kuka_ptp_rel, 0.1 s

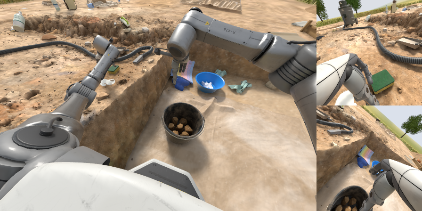R joints 93 24 -65 86 -123 91 -103, 622 107 605, 0 0 -100, 100 0 0, 104, tips 9 -10 133, 25 112 135, 7 113 135, -11 113 131. L joints 41 49 -10 65 14 -85 95, 733 672 507, 38 -5 -92, 1 -100 6, 62, tips 9 5 134, 21 -38 116, 6 -108 135, -11 -108 131. Torso joints 257. Camera 126 28 950, 59 22 -77, 35 -94 0

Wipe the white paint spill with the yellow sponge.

L: PTP_REL {A1 0.28, A2 -0.10, A3 -0.20, A4 -0.42, A5 -0.20, A6 -0.13, A7 0.16}
